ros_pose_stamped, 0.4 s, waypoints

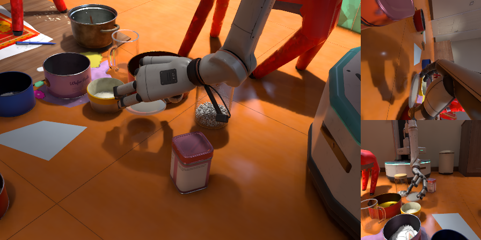R 669 -318 75, 19 -67 -72, 98 17 10, 102, tips 20 4 176, 34 131 177, 9 125 178, -15 59 82, -31 59 74. Camera 734 583 713, -14 -78 -61, -99 13 7
pose: {position: {x: 0.6692, y: -0.3184, z: 0.0750}, orientation: {x: 0.611, y: 0.697, z: -0.206, w: 0.314}}
gripper: {position: 0.1021}
thumb: {thumb_x: 0.0200, thumb_y: 0.0044, thumb_z: 0.1763}
index: {index_x: 0.0338, index_y: 0.1308, index_z: 0.1774}
middle: {middle_x: 0.0088, middle_y: 0.1248, middle_z: 0.1778}
ring: {ring_x: -0.0146, ring_y: 0.0594, ring_z: 0.0816}
little: {little_x: -0.0308, little_y: 0.0588, little_z: 0.0743}

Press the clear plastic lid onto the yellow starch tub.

pose: {position: {x: 0.7028, y: -0.2494, z: 0.0790}, orientation: {x: 0.692, y: 0.708, z: -0.077, w: 0.121}}
gripper: {position: 0.0872}
thumb: {thumb_x: 0.0207, thumb_y: 0.0116, thumb_z: 0.1767}
index: {index_x: 0.0332, index_y: 0.1241, index_z: 0.1778}
middle: {middle_x: 0.0089, middle_y: 0.1247, middle_z: 0.1777}
ring: {ring_x: -0.0144, ring_y: 0.0592, ring_z: 0.0816}
little: {little_x: -0.0301, little_y: 0.0584, little_z: 0.0747}
